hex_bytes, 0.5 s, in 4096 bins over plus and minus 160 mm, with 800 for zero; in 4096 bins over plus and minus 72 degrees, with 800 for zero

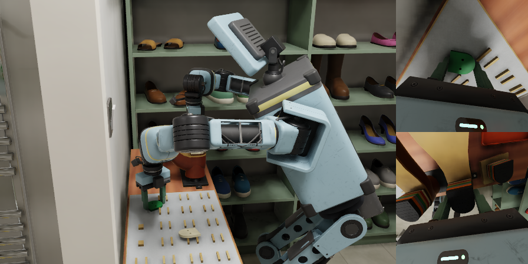R -18 556 1588, 0 100 0, -13 0 99, 52. L -151 702 1254, 1 100 1, 80 -1 60, 57. Base. Camera 723, 0 33 94, 100 0 0

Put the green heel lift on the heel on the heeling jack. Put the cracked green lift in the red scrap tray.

8248385FD8017FE8069C68418674677FD7FC849913800800800
